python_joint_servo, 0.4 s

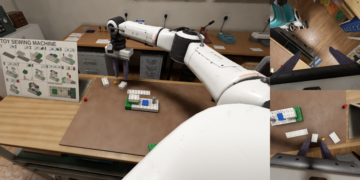R joints 85 40 -82 52 -97 91 -101, 596 -387 947, 0 -1 -100, 93 37 0, 43. L joints 2 132 24 95 136 -106 21, 331 378 1275, 0 0 -100, 0 100 0, 128. Torso joints 398. Base. Head -43 43. Camera 131 -55 1372, 54 -50 -68, -68 -73 0
right.servo_j([1.476, 0.701, -1.425, 0.905, -1.685, 1.595, -1.757])
right.gripper.move(0.043)
left.servo_j([0.038, 2.301, 0.427, 1.663, 2.382, -1.852, 0.366])
left.gripper.move(0.128)
torso.move(0.398)
base.move(0.000, 0.000, 0.000)
head.move(-0.748, 0.752)

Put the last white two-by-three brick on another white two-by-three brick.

right.servo_j([1.473, 0.708, -1.423, 0.911, -1.684, 1.592, -1.758])
left.servo_j([0.031, 2.307, 0.430, 1.661, 2.384, -1.849, 0.367])
base.move(0.000, 0.000, -0.004)
